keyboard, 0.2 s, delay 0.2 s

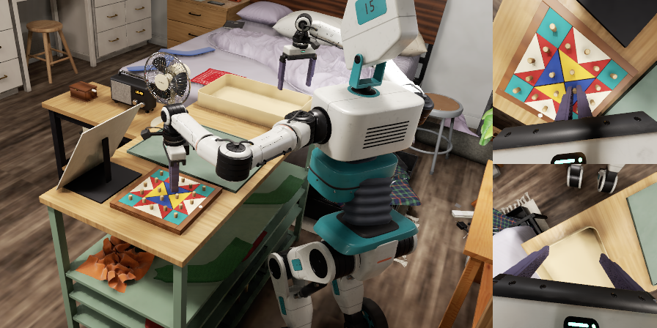R 262 725 1833, 0 100 0, -89 0 -46, 128. L -161 873 1249, 0 100 0, -32 0 95, 10. Base. Camera 1687, 4 52 85, 100 -8 0

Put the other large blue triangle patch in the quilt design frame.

L> r1 z17
